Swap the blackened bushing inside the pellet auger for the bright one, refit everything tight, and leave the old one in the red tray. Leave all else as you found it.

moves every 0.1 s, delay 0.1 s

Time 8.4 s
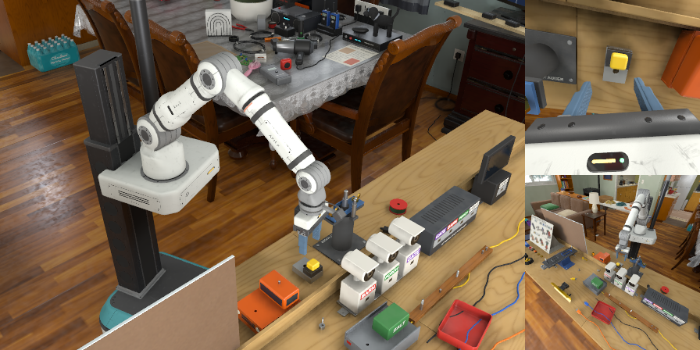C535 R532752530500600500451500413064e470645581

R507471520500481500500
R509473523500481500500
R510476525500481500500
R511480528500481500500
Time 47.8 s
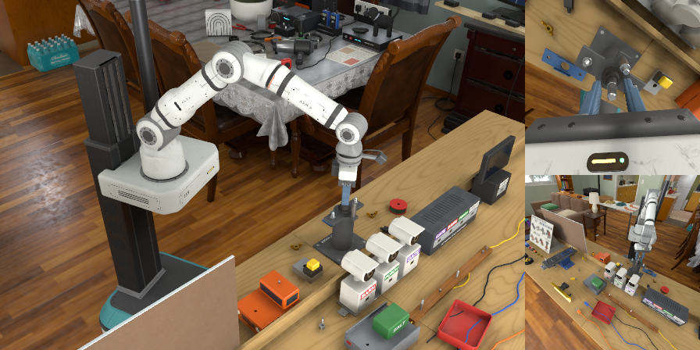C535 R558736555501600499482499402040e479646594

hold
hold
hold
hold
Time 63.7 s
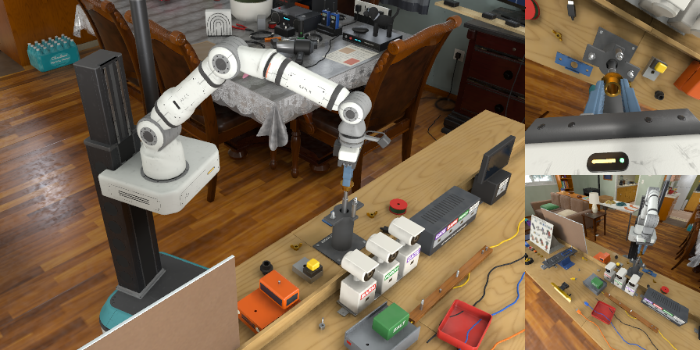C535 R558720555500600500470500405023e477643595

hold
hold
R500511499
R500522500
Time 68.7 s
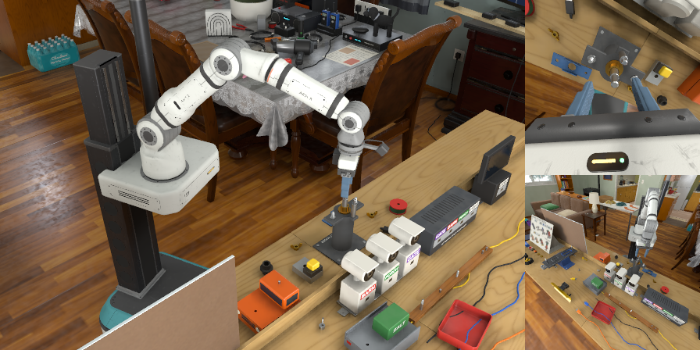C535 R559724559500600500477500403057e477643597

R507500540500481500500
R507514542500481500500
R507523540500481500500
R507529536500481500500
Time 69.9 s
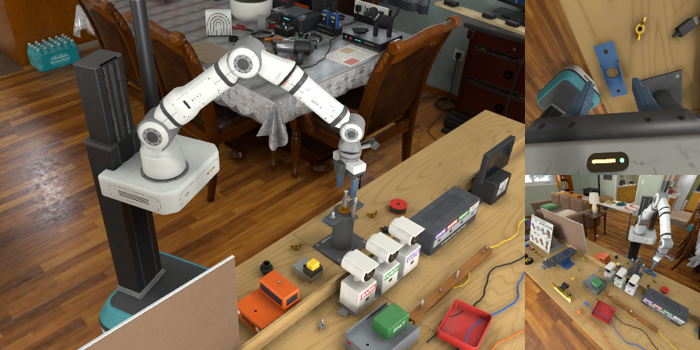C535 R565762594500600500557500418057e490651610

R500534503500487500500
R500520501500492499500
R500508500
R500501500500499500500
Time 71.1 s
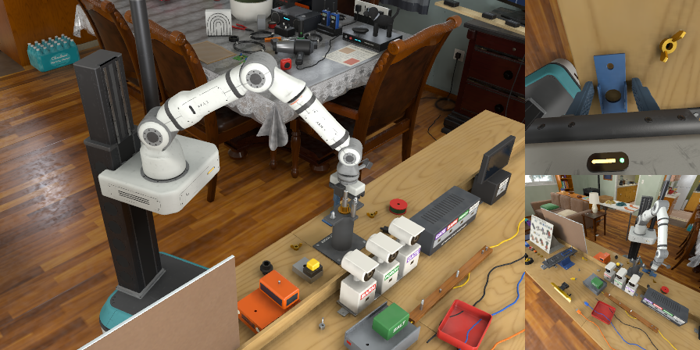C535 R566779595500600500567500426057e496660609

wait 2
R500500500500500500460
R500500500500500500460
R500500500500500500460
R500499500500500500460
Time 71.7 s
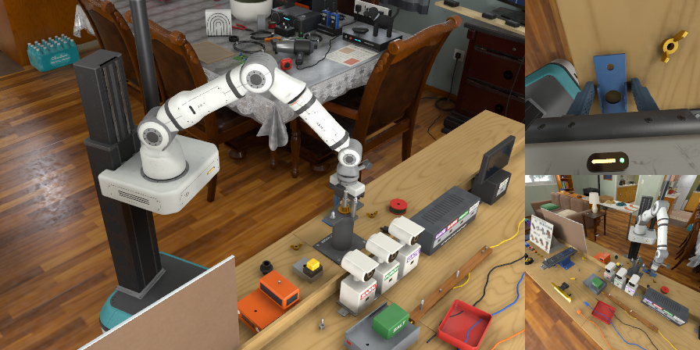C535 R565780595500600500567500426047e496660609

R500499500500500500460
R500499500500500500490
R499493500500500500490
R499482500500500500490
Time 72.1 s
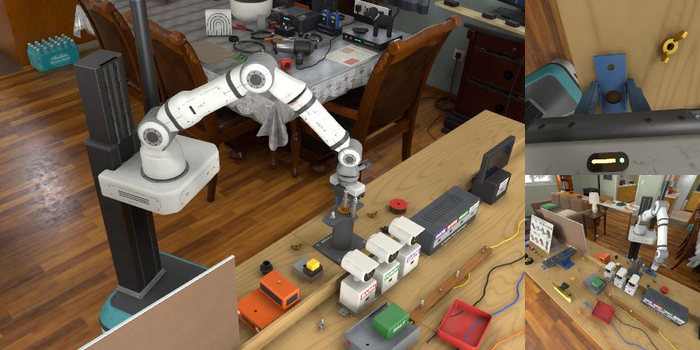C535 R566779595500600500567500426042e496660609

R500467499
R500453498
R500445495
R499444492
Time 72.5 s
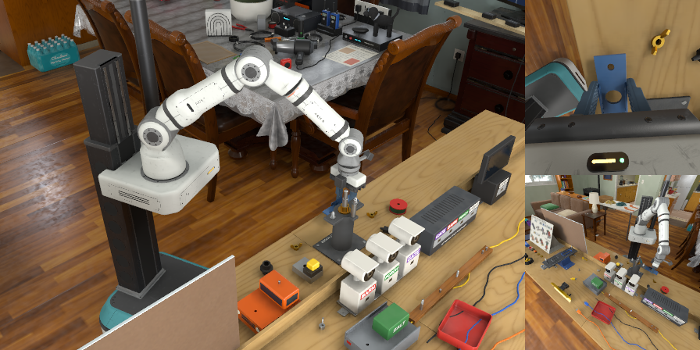C535 R565764594500600500567500426042e490651610

R498445489
R498446487
R498446485
R498447483
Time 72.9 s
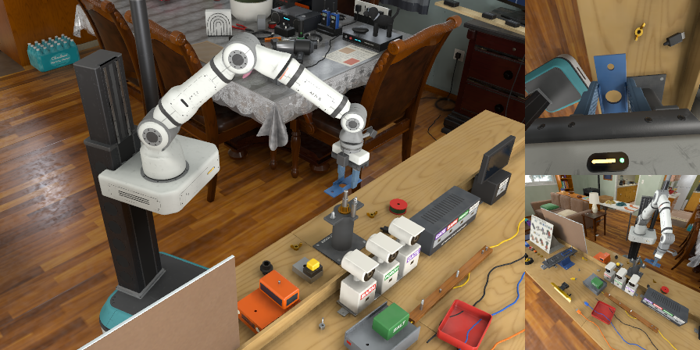C535 R565741590500600500567500426042e482643609

R499447481
R498448478
R498450476
R498451474
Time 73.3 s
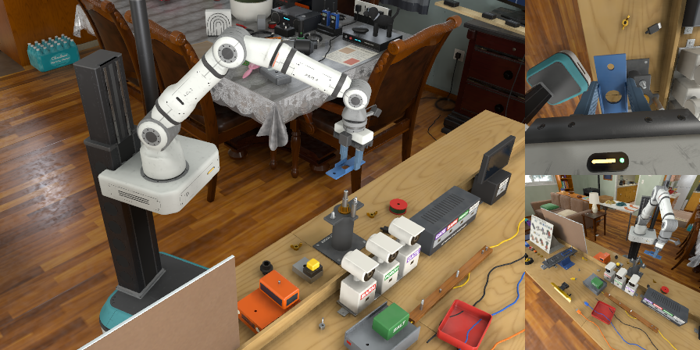C535 R564719581500600500567500426042e477639607

R497455470
R496461463
R496483462
R497516467
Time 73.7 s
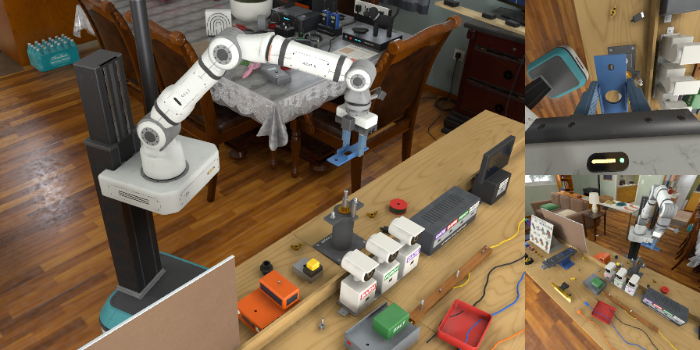C535 R563702567500600500567500426042e476641601

R498541478500500500500
R499552488
R499553494
R499553498
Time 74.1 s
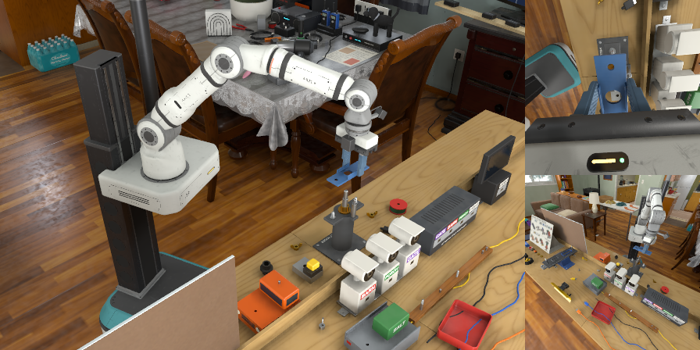C535 R562719559500600500567500426042e479645596

R500545500
R499533501
R499518501
hold
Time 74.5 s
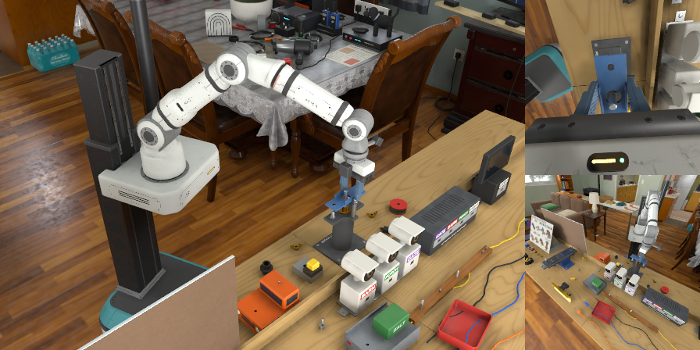C535 R562736559500600500567500426042e482648595

R500501500
R500499500
hold
R499500500
R499502500500499500500
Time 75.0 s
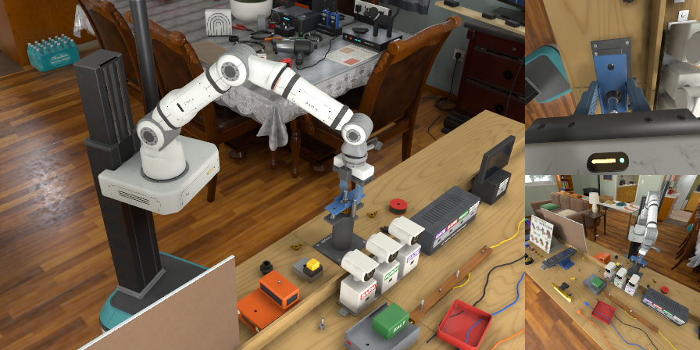C535 R562738559500600500567500426042e482648595

R499506500
R499509500
R499512500
R500512500
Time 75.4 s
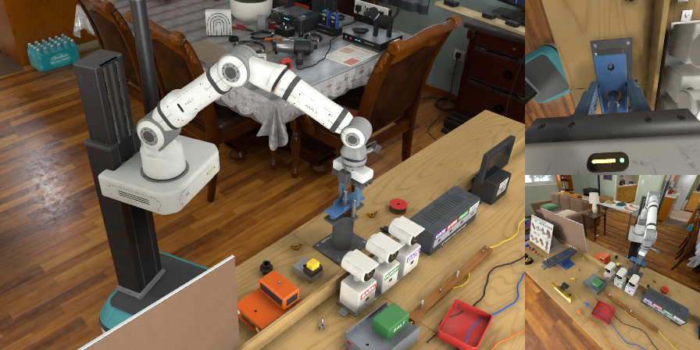C535 R562741558500600500568500427042e483649595

R500509500
hold
hold
hold
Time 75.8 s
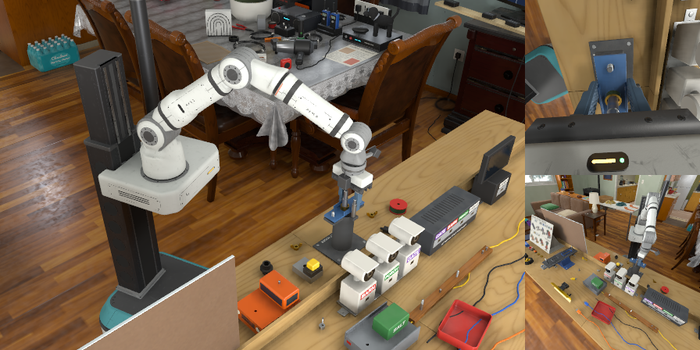C535 R562744558500600500568500427042e483650594

R500500500500500500512
hold
hold
hold
hold
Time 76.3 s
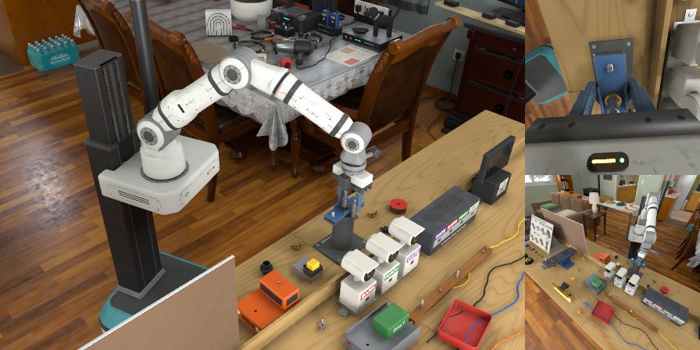C535 R562744558500600500568500427054e484650594

hold
R499494500
R499482500
R505474507500503500500
R514474518500507500500
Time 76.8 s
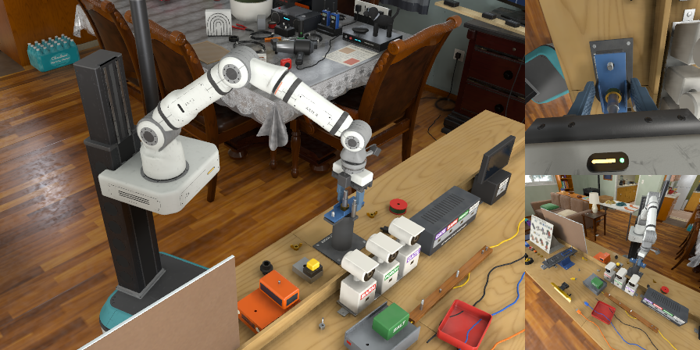C535 R562739559500600500568500426054e482648595

R524487529500511500500
R529506535500513500500
R531522537500514500500
R530532535500514500500
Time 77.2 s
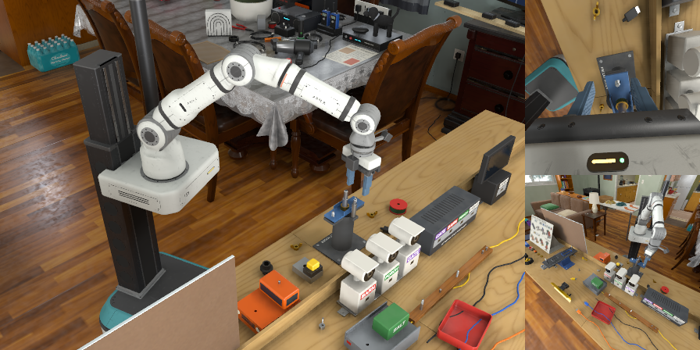C535 R572737571500600500555500416054e489653601

R527537532500514500500
R524540529500514500500
R520544526500513500500
R517548521500513500500
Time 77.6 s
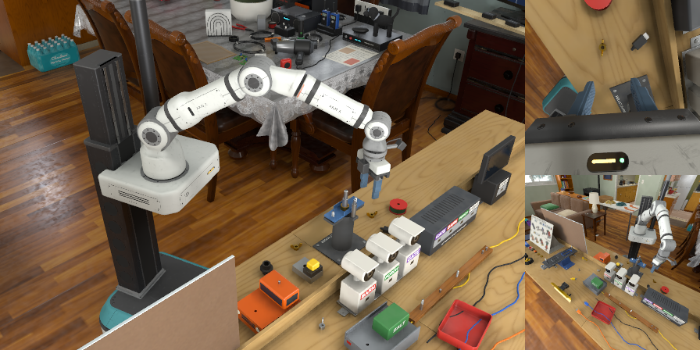C535 R583753584500600500536500407054e499666606

R512544514500512499500
R506535507500509499500
R502521503500506499500
R501509501
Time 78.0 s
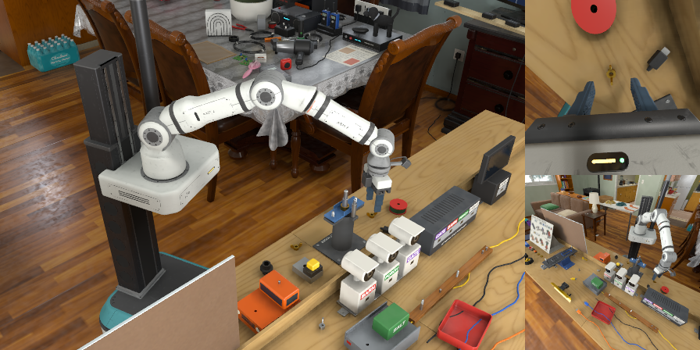C535 R587770589500600500522500402054e504675607

hold
hold
R499499500
hold
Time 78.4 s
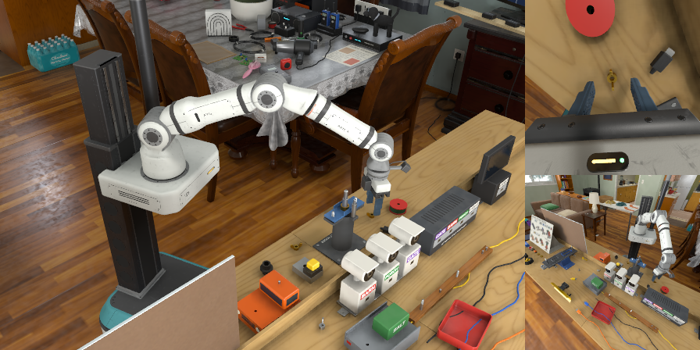C535 R587771590500600500520500402054e504675607

R500505500500499500478
R500515500
R500521500500499500500
R500520500
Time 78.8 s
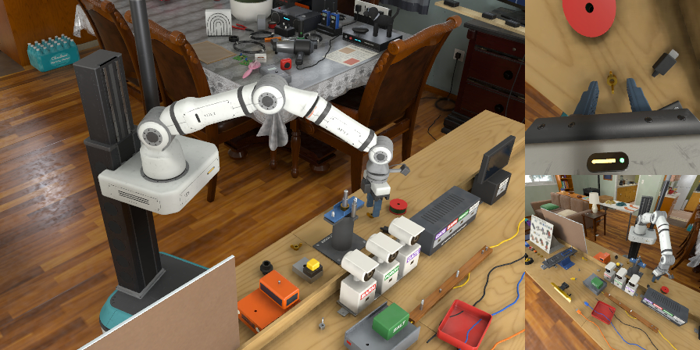C535 R588776590500600500521500402033e505678607

R499513500
hold
hold
hold
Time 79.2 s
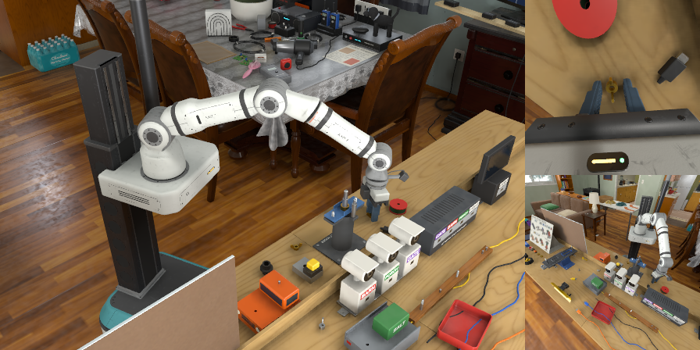C535 R587780589500600500522500402032e506679607

R500500500500500500468
hold
hold
hold
hold
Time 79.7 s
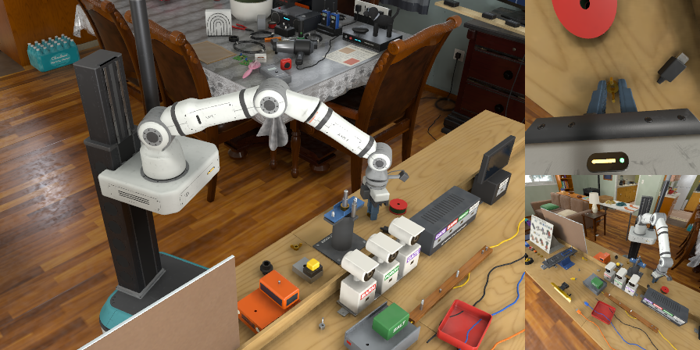C535 R587780589500600500522500402017e506680607

hold
R499494500500498500500
R498483498500496500500
R495470494500493500500
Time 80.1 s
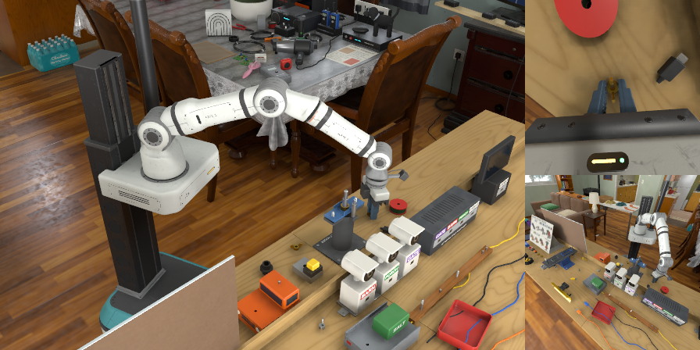C535 R587777589500600500524500403016e505678607

R491459488500488500500
R487453483500485500500
R484452480500484501500
R483453478500484501500
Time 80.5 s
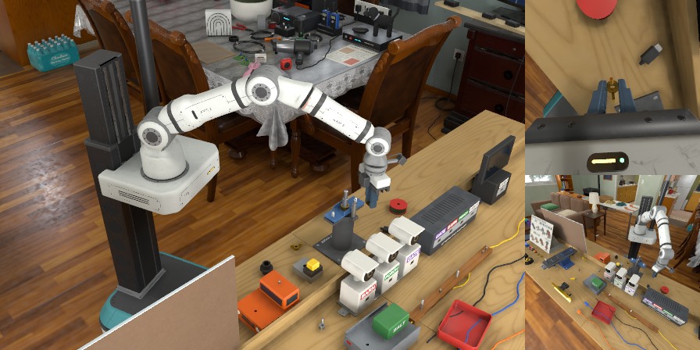C535 R582759583500600500543500410016e498665604

R482455477500484500500
R481455476501484500500
R480456475500483500500
R479465473500483500500
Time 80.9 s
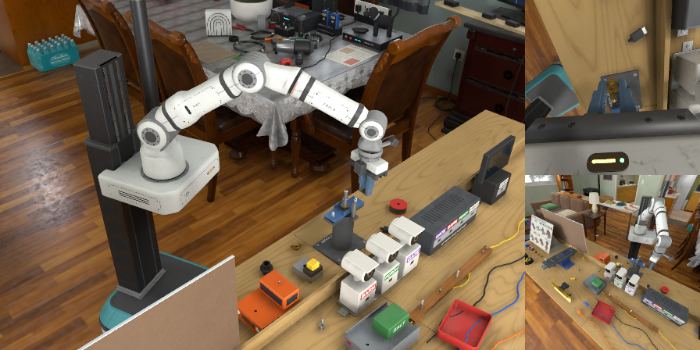C535 R575742574500600500561500421016e492657602

R478478472500484501500
R482493477500488501500
R491508488500493500500
R498512497500497500500
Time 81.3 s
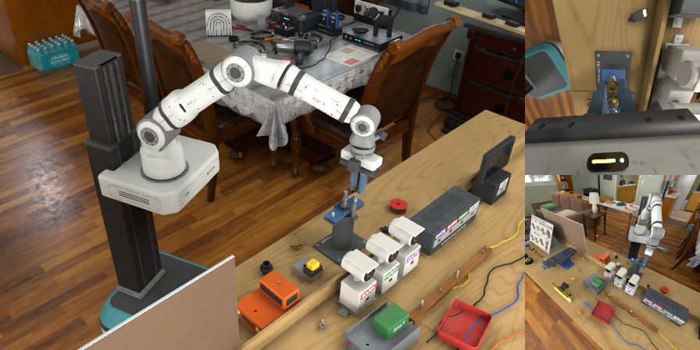C535 R567735564500600500576500435016e485650597

R500508501
hold
hold
R500499500
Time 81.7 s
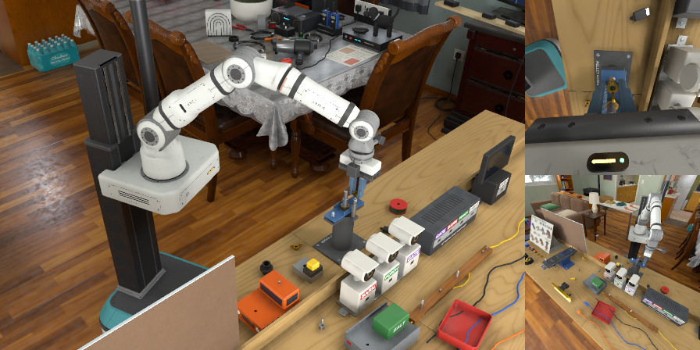C535 R567738564500600500577500436016e485651597

hold
R500500500
R499504500
R499509499
R499511499
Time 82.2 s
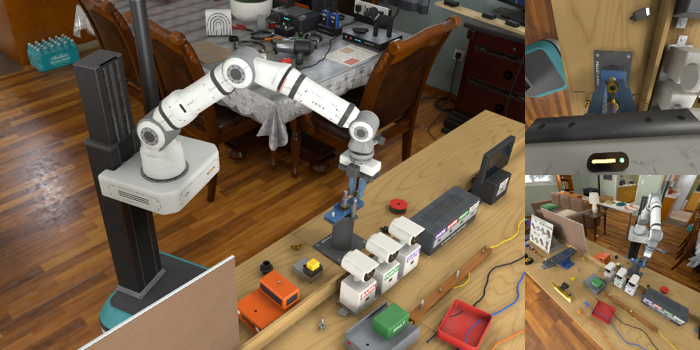C535 R567739564500600500577500436016e486651597

R500509500
R500508500
hold
hold
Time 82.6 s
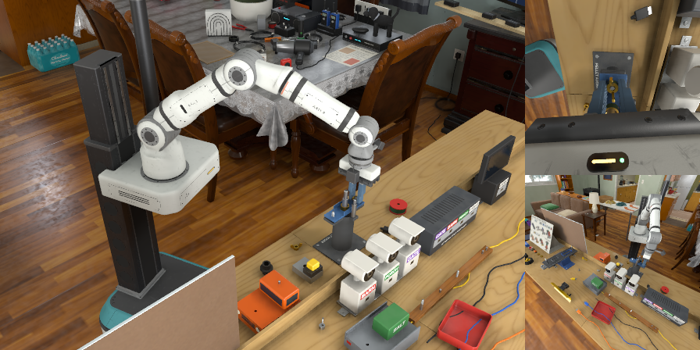C535 R567742564500600500577500436016e486652597

R499499500500500500530
hold
hold
hold
R500500500
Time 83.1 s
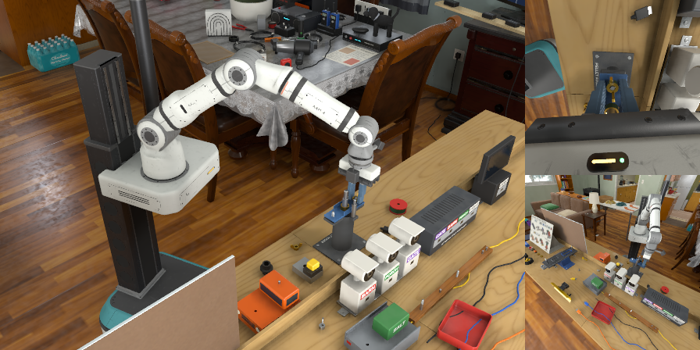C535 R567742564500600500577500436030e486652597

hold
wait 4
R500499500
hold
R499498500
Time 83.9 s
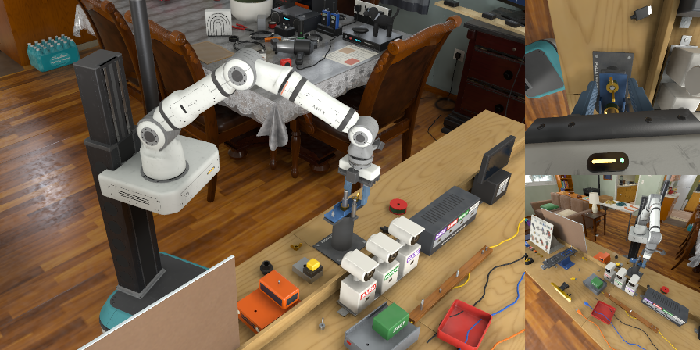C535 R567742564500600500577500436046e486652597

R496494503
R492489504
R490491500
R488496495500501500500
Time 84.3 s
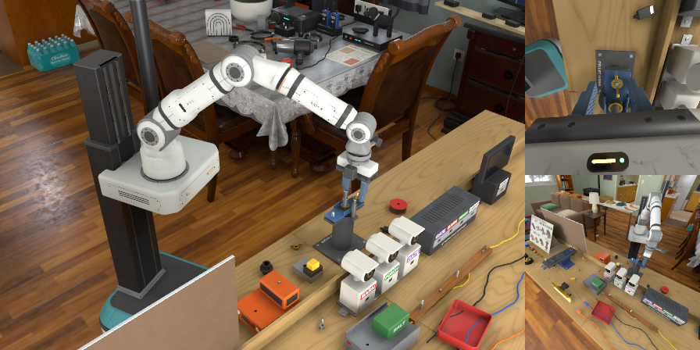C535 R564739564500600500577500436046e484649598

R483500496500502500500
R479499502500502500500
R484499516500502500500
R494500527500503500500
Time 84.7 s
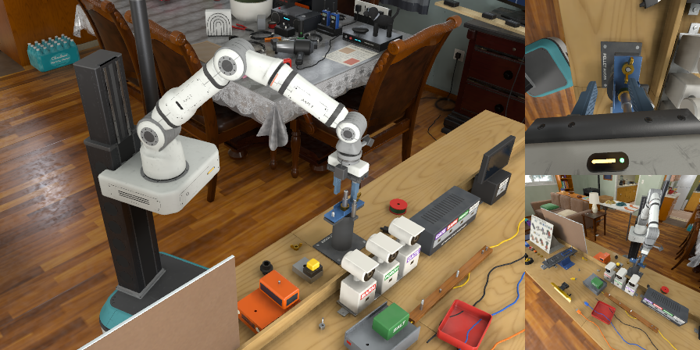C535 R558739565500600500575500434047e479644599

R509500529
R522500522500502500500
R529500503500503500500
R525501485500503500500
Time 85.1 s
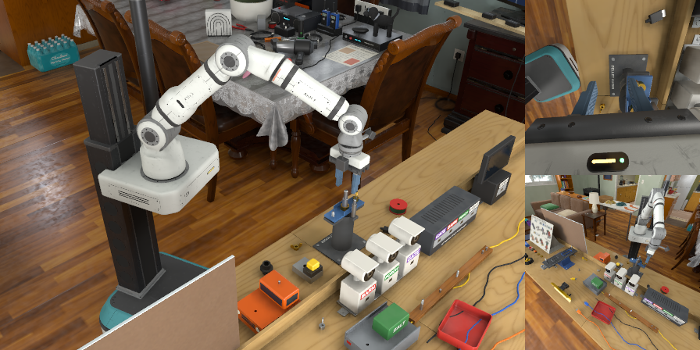C535 R564739573500600500572500430046e483646602

R510500474501503500500
R494501472500502500500
R477500481500503500500
R469499494500503500500
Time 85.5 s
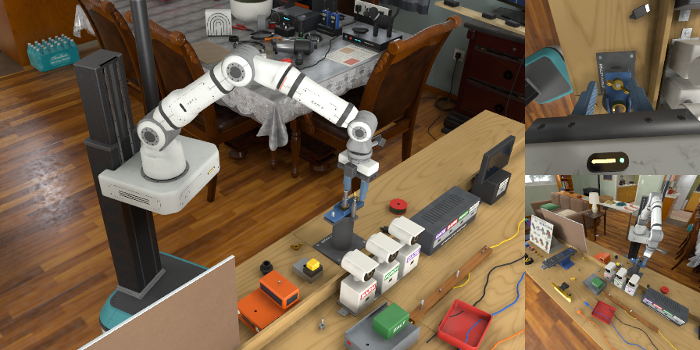C535 R565739564500600500570500428046e485650598

R477499514500503500500
R491500528499503500500
R509500530500503500500
R521500523500502500500
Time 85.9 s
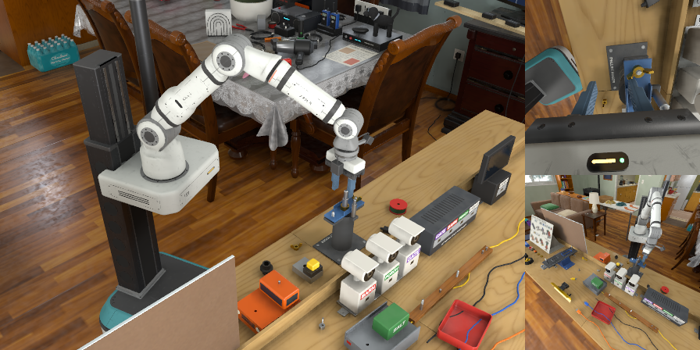C535 R559739572500600500565500424046e479643602

R529500505500502500500
R527501488500502500500
R512501475501503500500
R495500472501503500500
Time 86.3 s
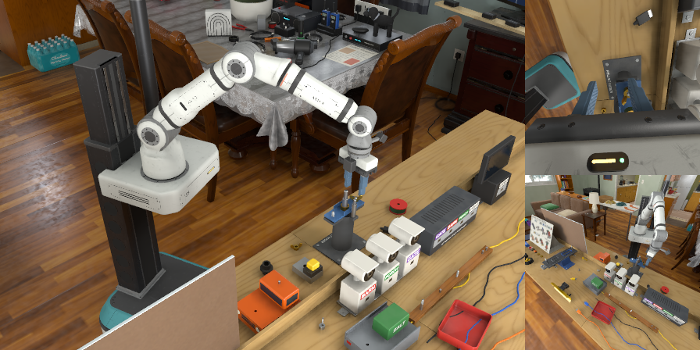C535 R568739569500600500563500422046e486650600

R478499480500503499500
R470499493499503499500
R475499512499503500500
R489500527500503501500
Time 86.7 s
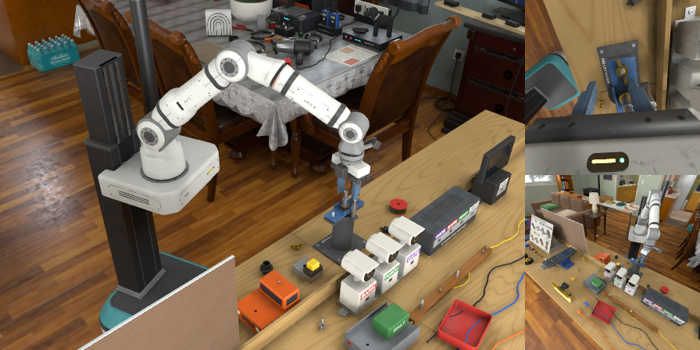C535 R559739566501600500559499419047e480644599

R507501530
R521500523500502500500
R529500506500503500500
R529500490500503500500
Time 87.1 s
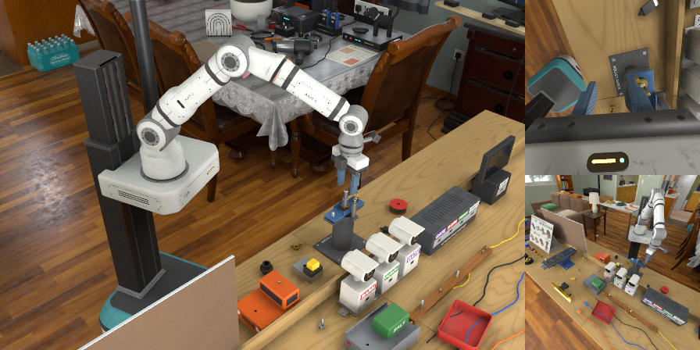C535 R565739574500600499556500417046e483647602

R513501477501503500500
R496501473
R483500480500502499500
R479499490499502500500
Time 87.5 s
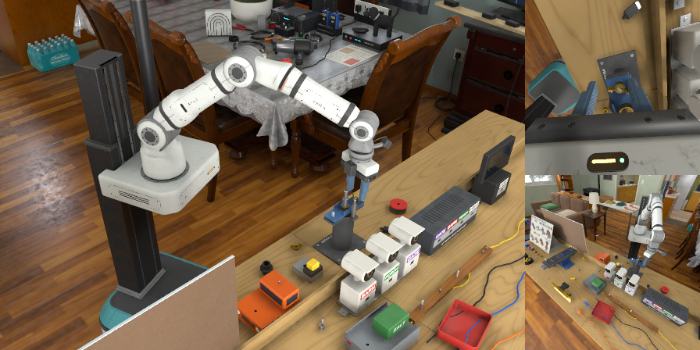C535 R566740565500600500553500415046e485650598

R481499499500502500500
R486500504
R490500507500501500500
R492500510500501501500
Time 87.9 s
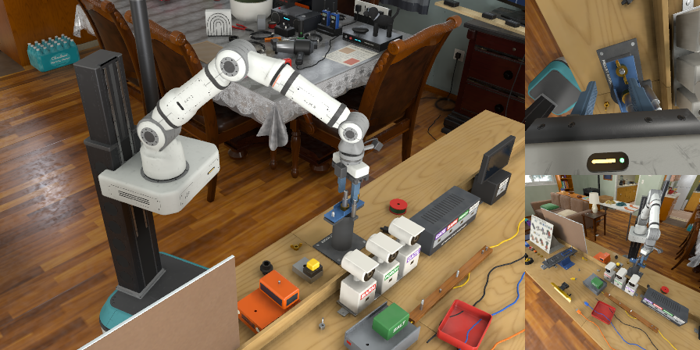C535 R561740565502600499551499414048e480645599

hold
hold
hold
R501499501
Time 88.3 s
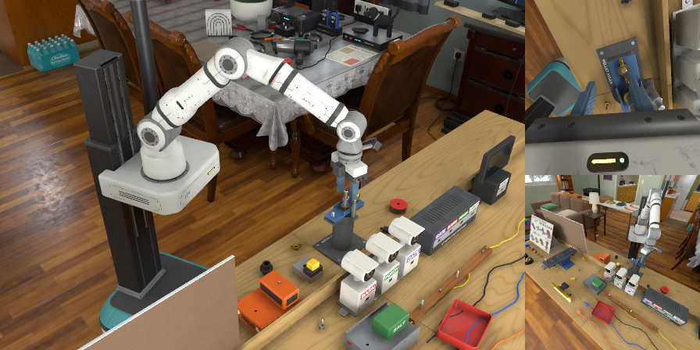C535 R560740565502600498550498414049e480644599

R507497494
R507488494
R503477496501501501500
R496461498500503500500
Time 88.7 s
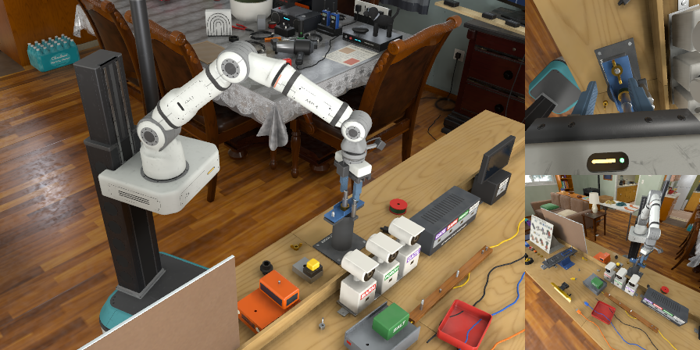C535 R562735563500600500550500414046e481646598

R489454498500505500500
R476462493500505500500
R464477489500505500500
R457500487500505500500
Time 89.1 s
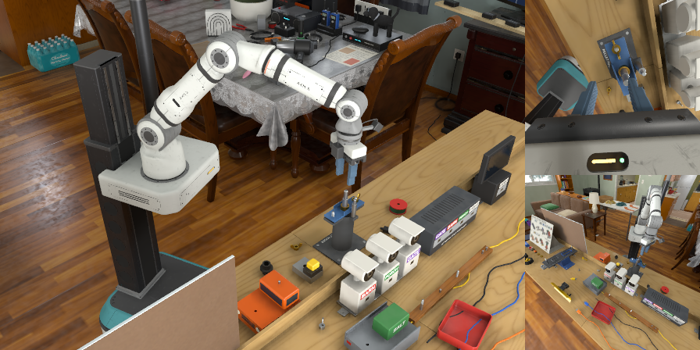C535 R553720560500600500544499410046e472638599

R457520488500505500500
R462535489500505501500
R466540490500505501500
R470544492500505500500
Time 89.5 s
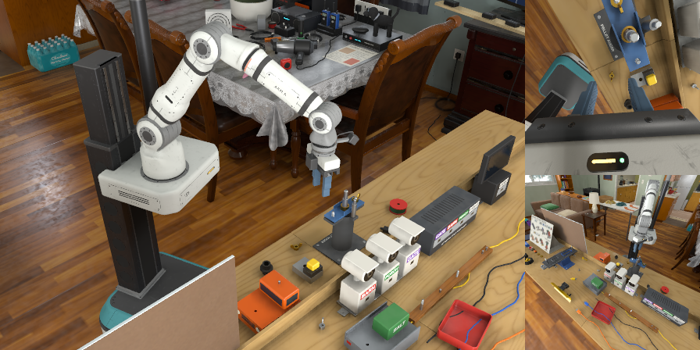C535 R537732556500600500537500407046e464633597

R473546493500505500500
R477548493500505500500
R480550494500505500500
R484551496500505500500
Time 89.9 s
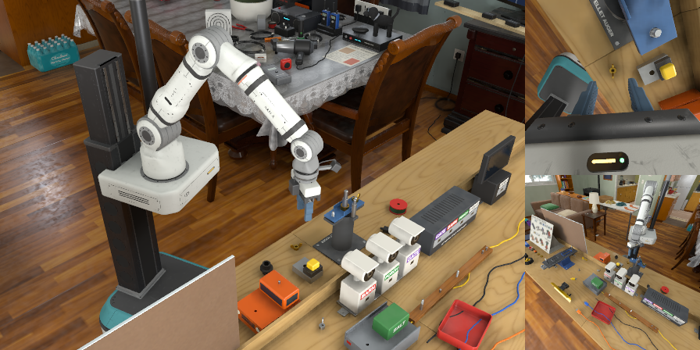C535 R527752553500600500530500405046e466636592

R488549497500505500500
R494540498500504500500
R497529499
R499515500500501500500
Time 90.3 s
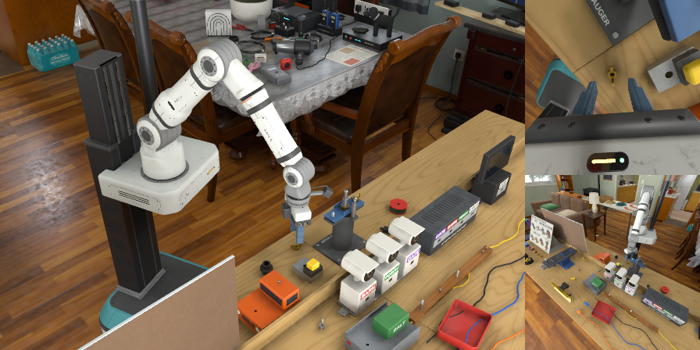C535 R523770552500600500525500403046e471643587

hold
hold
hold
hold
R500510500500500500486
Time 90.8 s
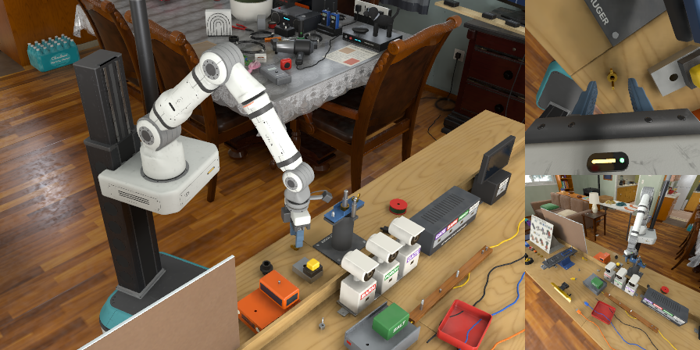C535 R523771552500600500525500403046e472643587

R500520500
R500522500
R500516500
R499508500
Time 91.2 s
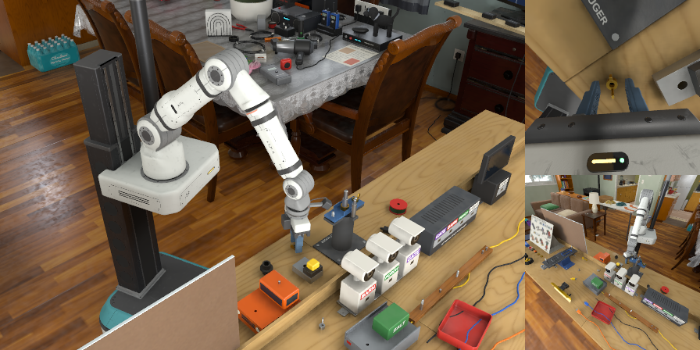C535 R523779552500600500525500403032e475648584

R500503500
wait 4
R500500500500500500468
hold
hold
